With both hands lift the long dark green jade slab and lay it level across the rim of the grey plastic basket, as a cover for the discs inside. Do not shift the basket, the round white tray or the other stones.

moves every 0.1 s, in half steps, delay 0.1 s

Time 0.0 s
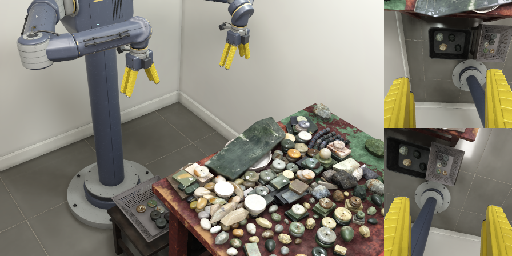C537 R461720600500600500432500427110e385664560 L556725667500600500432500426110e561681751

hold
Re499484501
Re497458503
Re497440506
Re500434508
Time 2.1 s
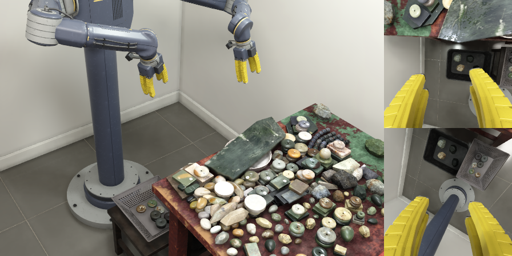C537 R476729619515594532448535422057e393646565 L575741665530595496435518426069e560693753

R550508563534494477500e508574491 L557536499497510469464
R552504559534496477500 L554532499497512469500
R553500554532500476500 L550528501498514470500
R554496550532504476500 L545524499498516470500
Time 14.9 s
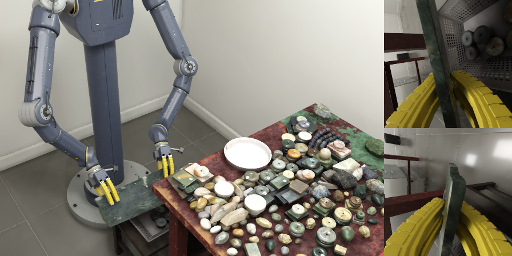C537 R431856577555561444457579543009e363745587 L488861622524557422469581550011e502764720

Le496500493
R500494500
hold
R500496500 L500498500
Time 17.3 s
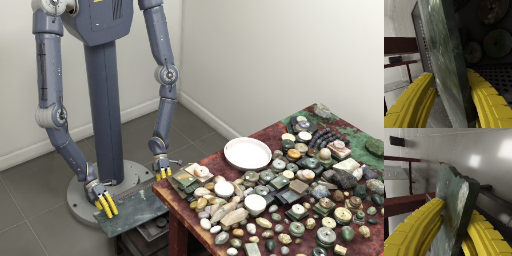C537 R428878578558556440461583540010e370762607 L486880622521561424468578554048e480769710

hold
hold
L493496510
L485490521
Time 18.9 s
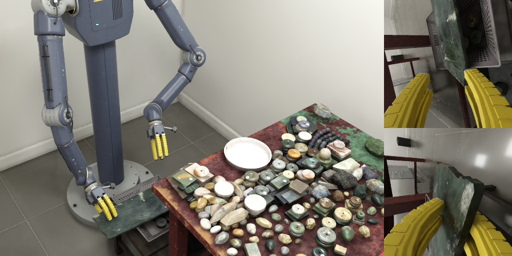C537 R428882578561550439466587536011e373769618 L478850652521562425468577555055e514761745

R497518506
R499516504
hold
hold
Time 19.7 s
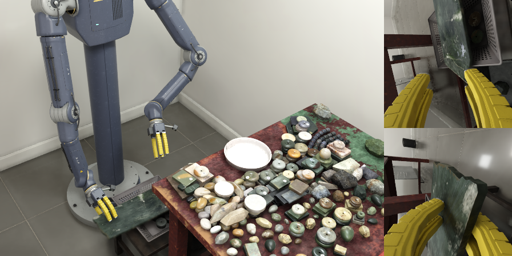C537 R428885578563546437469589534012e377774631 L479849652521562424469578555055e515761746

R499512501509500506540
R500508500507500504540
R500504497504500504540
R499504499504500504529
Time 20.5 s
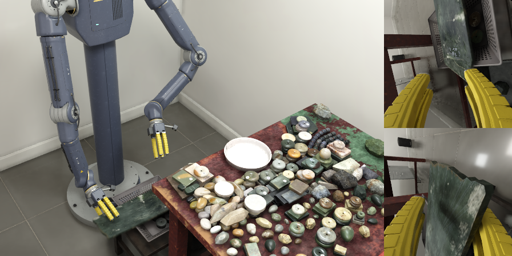C537 R427886579562549439467587537076e377773629 L479849652521562424469578555055e515761746

hold
R494500506
R487500516
R475500529
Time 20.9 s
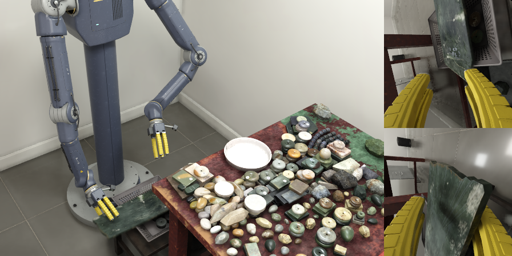C537 R426886580561550439467587537076e375772627 L479849652521562424469578555055e515761746

R467500543
R455496554
R448488564
R451470559
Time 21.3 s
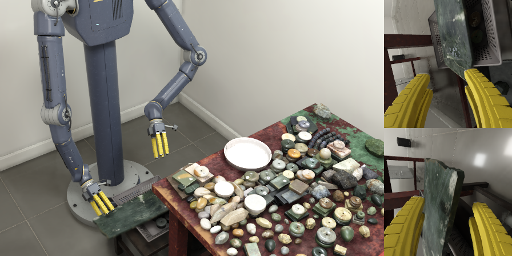C537 R419886589561550439467587537076e369772624 L479849652521562424469578555055e515761746

R468442539e440464433
R486424517e450454423
R494428506e460458435
R497446503e471470458
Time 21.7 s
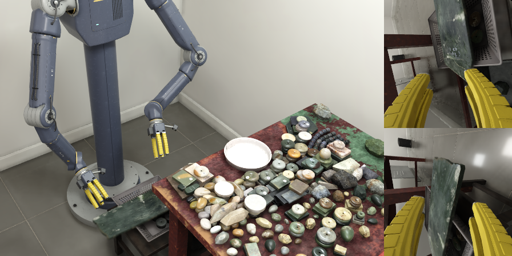C537 R413874596561550438466587537076e356765612 L479849652521562424469578555055e515761746

R500472500
hold
R501500499499500499500
hold
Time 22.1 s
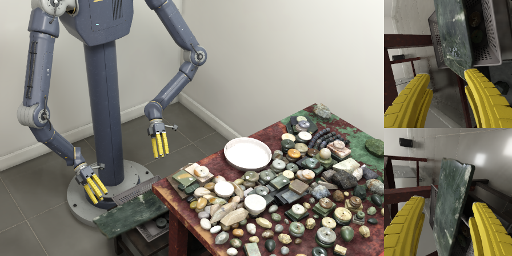C537 R413869596561550439467587537076e352761606 L479849652521562424469578555055e515761746

hold
hold
hold
hold
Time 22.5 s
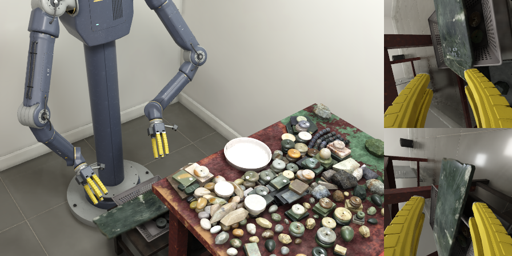C537 R413869596561549438467587537076e353761606 L479849652521562424469578555055e515761746

hold
hold
hold
hold
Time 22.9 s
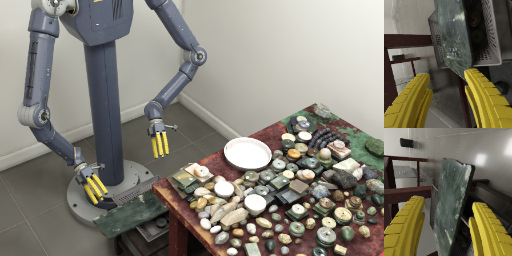C537 R413869596561549438467587537076e353761606 L479849652521562424469578555055e515761746

done
